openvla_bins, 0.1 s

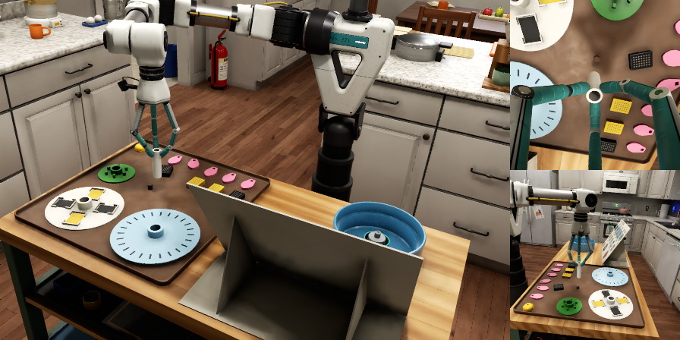R -257 -48 1259, -5 87 50, 72 -31 62, 16, tips 0 -15 198, 11 7 198, -13 8 198. Base. Camera 728, 5 -86 -50

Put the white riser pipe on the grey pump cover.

148 132 121 128 128 128 2 128 128 128 128 128 128 128 128 128 128 128 128
